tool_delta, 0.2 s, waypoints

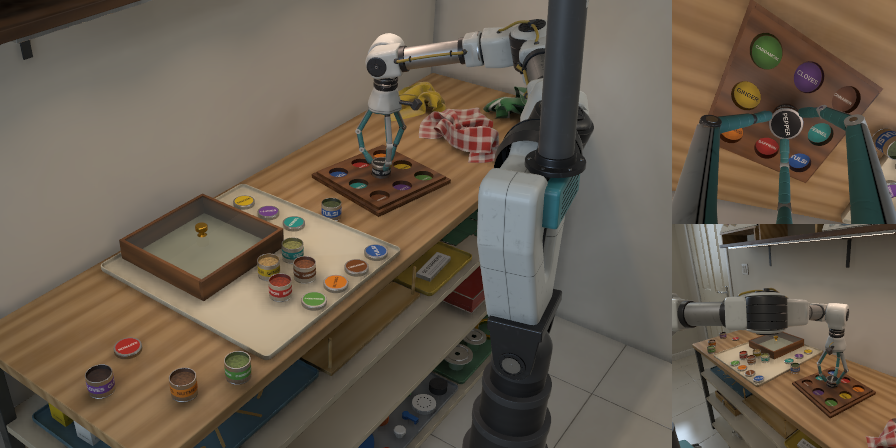R 120 991 1859, -1 100 -1, -77 -1 -64, 46, tips 0 -27 198, 29 15 199, -25 15 199. Base. Camera 1047, 0 54 84, 100 0 0

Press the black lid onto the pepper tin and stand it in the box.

R500501505500500500485t500520495i474486492m525485492 B500500500
